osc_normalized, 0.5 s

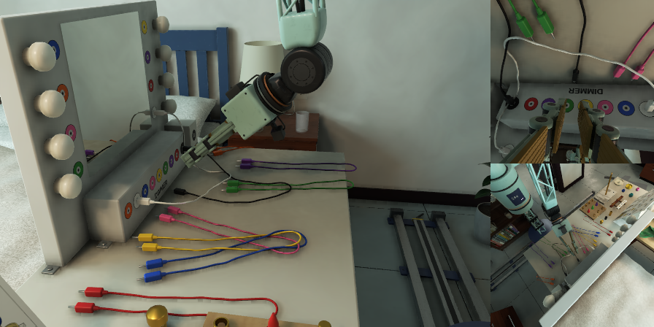R 860 29 114, 75 -17 -64, 23 97 0, 21. Camera 585 869 479, 17 -90 -41, -98 -17 -2

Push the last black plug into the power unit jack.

[0.090, -0.017, -0.142, -0.001, 0.000, 0.012, 0.76]
